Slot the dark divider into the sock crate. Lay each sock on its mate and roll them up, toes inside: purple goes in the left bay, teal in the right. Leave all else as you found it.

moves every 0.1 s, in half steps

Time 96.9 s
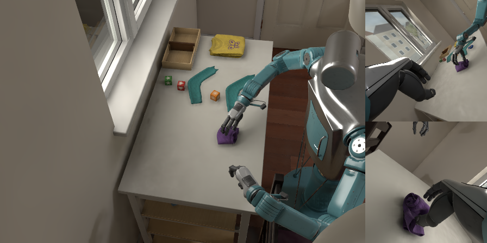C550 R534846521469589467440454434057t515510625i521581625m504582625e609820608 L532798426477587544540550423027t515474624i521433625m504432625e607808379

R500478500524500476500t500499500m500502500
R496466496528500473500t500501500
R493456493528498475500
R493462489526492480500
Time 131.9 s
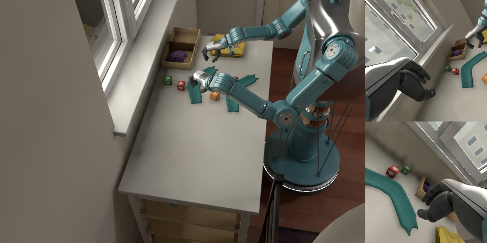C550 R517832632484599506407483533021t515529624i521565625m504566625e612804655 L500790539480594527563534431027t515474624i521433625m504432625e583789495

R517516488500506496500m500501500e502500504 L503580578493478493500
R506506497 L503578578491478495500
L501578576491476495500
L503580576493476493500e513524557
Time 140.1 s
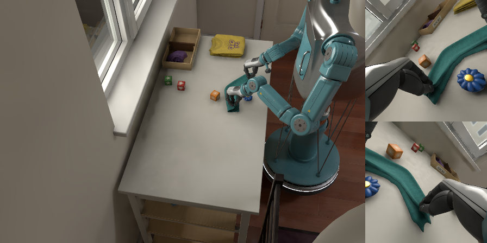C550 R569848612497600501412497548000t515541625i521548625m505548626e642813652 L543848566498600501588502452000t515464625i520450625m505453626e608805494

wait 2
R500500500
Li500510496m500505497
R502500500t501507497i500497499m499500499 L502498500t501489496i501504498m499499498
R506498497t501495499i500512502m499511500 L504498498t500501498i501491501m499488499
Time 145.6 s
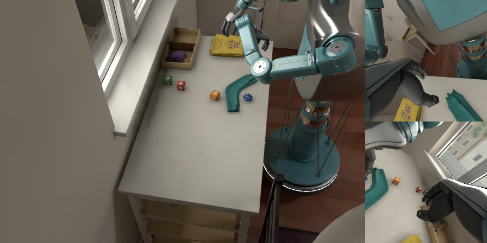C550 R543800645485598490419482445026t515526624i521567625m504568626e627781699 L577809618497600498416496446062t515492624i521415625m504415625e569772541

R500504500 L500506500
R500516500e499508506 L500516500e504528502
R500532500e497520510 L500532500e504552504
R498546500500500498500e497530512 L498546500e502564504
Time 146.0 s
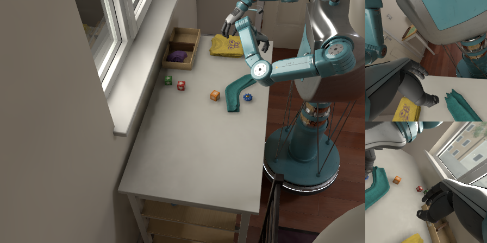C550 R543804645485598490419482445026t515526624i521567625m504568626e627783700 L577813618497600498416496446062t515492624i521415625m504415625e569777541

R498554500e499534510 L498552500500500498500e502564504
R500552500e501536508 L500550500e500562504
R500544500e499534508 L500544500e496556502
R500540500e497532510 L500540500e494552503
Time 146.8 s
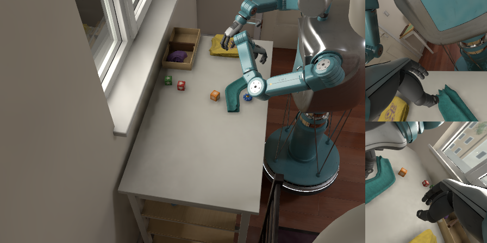C550 R543823645486599490418483445026t515526624i521567625m504568626e626797704 L577833618498600498416497446062t515492624i521415625m504415625e568802542

R500532500e495526512 L500532498500500502500e490548501
R500518500500500502500e495516512 L500518500e490538503
R502504500
hold
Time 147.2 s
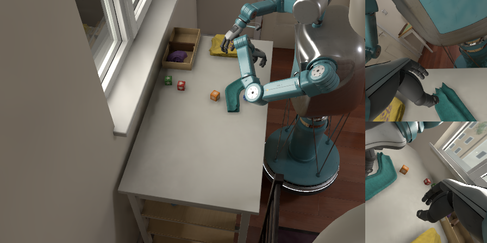C550 R543827645485598490419482445026t515526624i521567625m504568626e625801707 L577837618497600498416496446062t515492624i521415625m504415625e566810543

hold
hold
L500502500
L500508498t500493500i500505500m500505500
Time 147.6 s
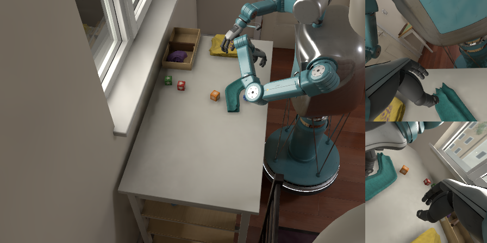C550 R543827645485598490419482445026t515526624i521567625m504568626e625801707 L577837618497600498416496446062t515492624i521415625m504415625e566809543

R500500500 L498522498e495496488
L496540496i500505500m500505500e488492483
L494554497t500496500i500505500m500505500e486490479
L493560495500498500500t500496500i500505500m500505500e488492481
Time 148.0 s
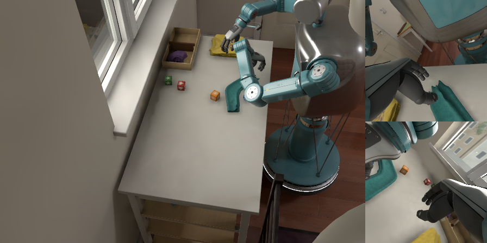C550 R543827645485598490419482445026t515526624i521567625m504568626e625801707 L576845618497600498416496446049t515485624i521421625m504421625e565808540

L493552495i500505500m500505500e489490487
L493536495t500496500i500505500m500505500e491490491
L494518497i500505500m500505500e491490495
L494506497t500497500i500505500m500505500e492488497
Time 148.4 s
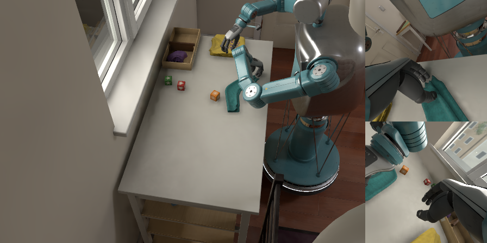C550 R543827645485598490419482445026t515526624i521567625m504568626e625801706 L575852617497600498416496445039t515481624i521427625m504428625e562806537

L494506497t500497500i500505500m500505500e492490497
L491506495t500496500i500505500m500505500e492490497
L491506495i500505500m500505500e492490497
L493506495t499497500i500505500m500505500e494492497
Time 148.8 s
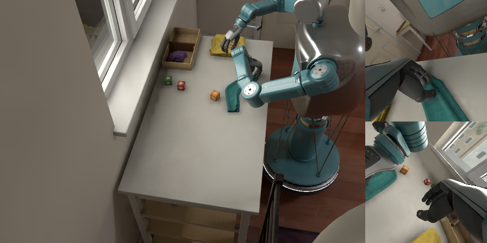C550 R543827645485598490419482445026t515526624i521567625m504568626e625801707 L574852616497600498416496445028t516476624i521432625m504434625e561803537

L493506495t499498501i500505500m500505500
L493506495t499498501i500506500m500505500
L493506495t499498501i500506500m500505500
L493506495t499497500i500506500m500505500
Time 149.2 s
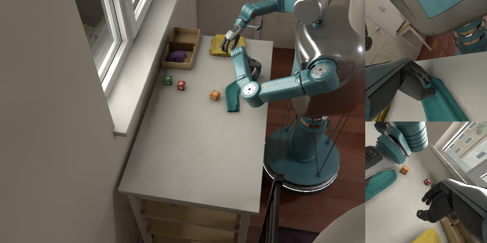C550 R543827645485598490419482445026t515526624i521567625m504568626e625801707 L573852615497600498416496445016t516470624i521439626m504440625e560802536

L494506497t500497500i500506500m500505500
L494506497t500497501i500506500m500505500
L494506497i500507500m500505500
L493508495t499497500i500507499m500505500
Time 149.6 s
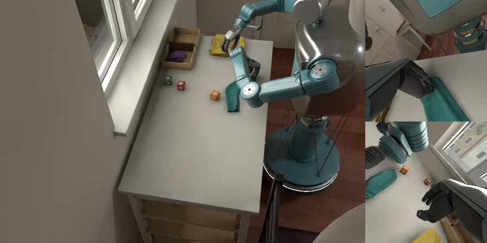C550 R543827645485598490419482445026t515526624i521567625m504568626e625801707 L572852615497600498416496445006t516466624i521445626m504445625e560802535

L493508495t499496500i500508498m500505500
L493508495t499496500m500506500
L494508497t500498500i499503499
L494504497500500498500t501487495i498513495m501506496
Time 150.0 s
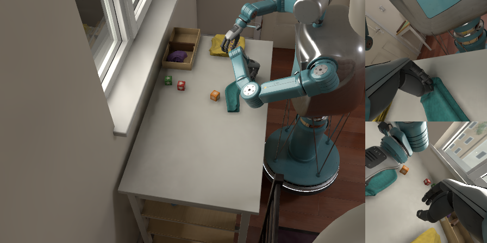C550 R543827645485598490419482445026t515526624i521567625m504568626e625801707 L571852614497600498416496445000t515463625i522447626m504450627e560802535

L493498495502500496500t503472487i497523489m501511493
L491482495507500489500t505460478i496531483m501515490
L489458493512500479500m502514492
L485448489518500472500
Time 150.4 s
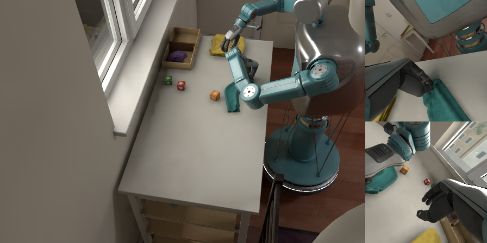C550 R543827645485598490419482445026t515526624i521567625m504568626e625801707 L569847613505600503417506445000t515463624i521449626m504452625e559802533

L476454484519500470500
L468468479519500468500
L462482477519500468500t505461478m502513492
L459494474519500468500
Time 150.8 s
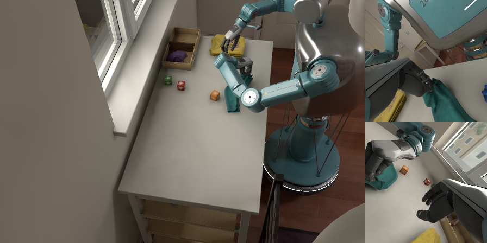C550 R543827645485598490419482445026t515526624i521567625m504568626e625801707 L564840610527595518421532448000t515462624i522449626m503452625e560804529

L455502470519502470500
L457514472518500472500
L466530481514500479500
L479540486509500485500
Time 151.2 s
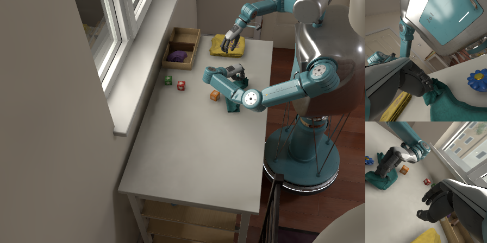C550 R543827645485598490419482445026t515526624i521567625m504568626e625801707 L556842604545584530430554454000t515462624i522449626m504452625e561806531

L489538491505500491500
L493530495502500496500e500494518
hold
hold
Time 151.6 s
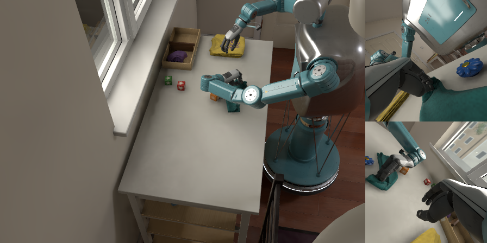C550 R543827645485598490419482445026t515526624i521567625m504568626e625801707 L554848603549581532432559455000t515462624i522449626m504452625e562806535

hold
hold
hold
L498500500498500502500t505465482i496527486m501511494
L496498498496500504500t502485493i499505497m500495499
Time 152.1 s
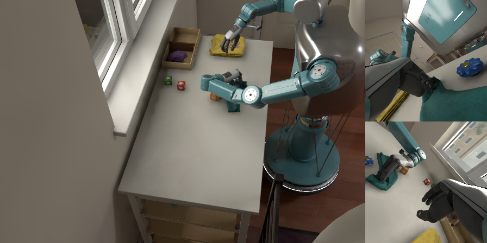C550 R543827645485598490419482445026t515526624i521567625m504568626e625801707 L554848603549582531432558455000t516462624i522449626m505452625e562806535

L496496496495500509500t500513500i500480501m499476501
L494496497495500511500t499526501i500471500m498472501
L491496495493500513500t500531501i499474499m500477500
L489496495491500515500t500518500i499484498m500486499
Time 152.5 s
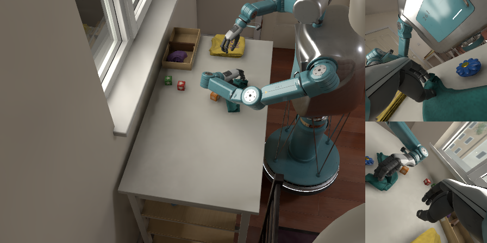C550 R543827645485598490419482445026t515526624i521567625m504568626e625801707 L552847602542586528428551453043t515482625i522424626m504425626e561805532

L485496489486500519500t500506500i499495499
L481492486482500526500
L485476491482500528500
L494460497482500528500
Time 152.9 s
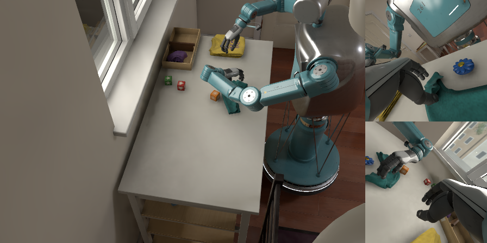C550 R543827645485598490419482445026t515526624i521567625m504568626e625801707 L548845600527595517421532448055t515488625i521419625m504418625e558801528

L507450505482500528500e480460480
L517452512482500528500
L528472520484500526500
L535494527486500521500
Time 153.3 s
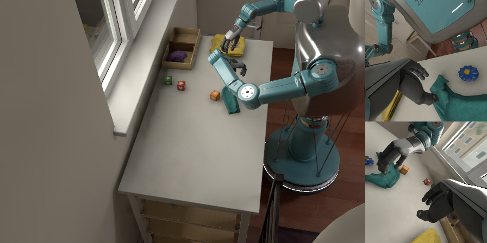C550 R543827645485598490419482445026t515526624i521567625m504568626e625801707 L551836602507600504417508445055t515488625i521419625m504418625e554793525

L537504531488500521500
L537506529488500521500
L530506523490500517500
L522504518493500511500
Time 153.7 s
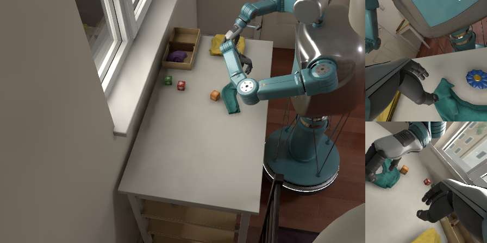C550 R543827645485598490419482445026t515526624i521567625m504568626e625801707 L557837607493600496417492445055t515488625i521419625m504418625e554791531

L511502509496500504500
hold
L500500500500500500500
hold
L500504500t500495500i500503500m500503500
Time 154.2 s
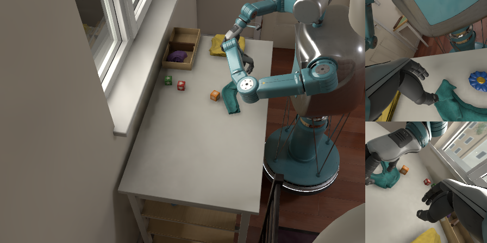C550 R543827645485598490419482445026t515526624i521567625m504568626e625801707 L559838608489599493417487445055t515488625i521419625m504418625e554790532

L498516498500494500500t500493500i500505500m500505500
L496530498500486500500i500505500m500505500
L496546498500478500500t500495500i500505500m500505500
L494556497500474500500t500496500i500505500m500505500e506524481
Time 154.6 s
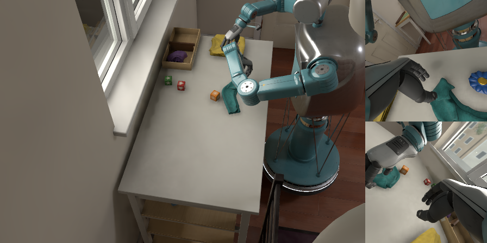C550 R543827645485598490419482445026t515526624i521567625m504568626e625801707 L558844608490599492423487438043t515482625i521424625m504424625e555794530

L493550495500476500500t500496500i500505500m500505500
L493538495500480500500t500496500i500505500m500505500
L494522497t500495500i500505500m500505500
L494510497t500495500i500505500m500505500
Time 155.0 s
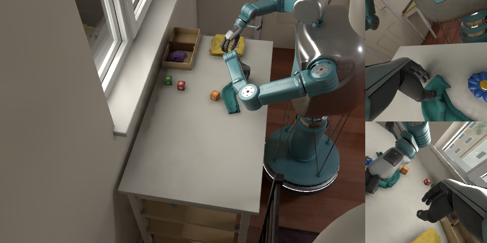C550 R543827645485598490419482445026t515526624i521567625m504568626e625801707 L557851607492599491432488428032t515477625i521430625m504430625e556797527

L493508495t500495500i500504500m500505500
L493508493t500494499i500505500m500505500
L493508493500500500500t500494499i500505500m500505500
L495508494t500495500i500505500m500505500
